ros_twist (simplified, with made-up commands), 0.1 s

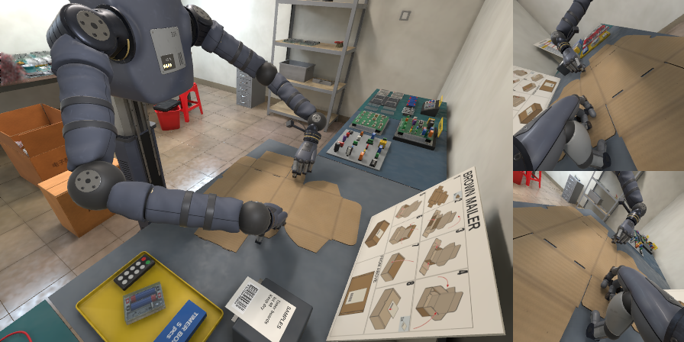R 513 -184 0, 1 13 -99, 8 99 14, 28, tips 16 17 107, 16 77 107, 6 44 74, -10 40 66, -21 39 60. L 538 129 0, -1 -13 -99, 7 99 -13, 28, tips 16 -17 107, 16 -77 107, 6 -44 74, -10 -40 66, -21 -39 60. Base. Camera 630 -656 557, -26 77 -58, 94 35 5

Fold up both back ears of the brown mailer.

right_twist: {linear: {x: -0.001, y: -0.001, z: -0.006}, angular: {x: -0.03, y: 0.02, z: -0.02}}
right_gripper: {position: 0.024}
right_thumb: {thumb_x: 0.000, thumb_y: 0.000, thumb_z: 0.000}
right_index: {index_x: 0.000, index_y: 0.000, index_z: 0.000}
right_middle: {middle_x: 0.000, middle_y: 0.000, middle_z: 0.000}
right_ring: {ring_x: 0.000, ring_y: 0.000, ring_z: 0.000}
right_little: {little_x: 0.000, little_y: 0.000, little_z: 0.000}
left_twist: {linear: {x: -0.001, y: -0.003, z: -0.005}, angular: {x: 0.00, y: 0.00, z: 0.00}}
left_gripper: {position: 0.024}
left_thumb: {thumb_x: 0.000, thumb_y: 0.000, thumb_z: 0.000}
left_index: {index_x: 0.000, index_y: 0.000, index_z: 0.000}
left_middle: {middle_x: 0.000, middle_y: 0.000, middle_z: 0.000}
left_ring: {ring_x: 0.000, ring_y: 0.000, ring_z: 0.000}
left_little: {little_x: 0.000, little_y: 0.000, little_z: 0.000}
cmd_vel: {linear: {x: 0.000, y: 0.000}, angular: {z: 0.00}}
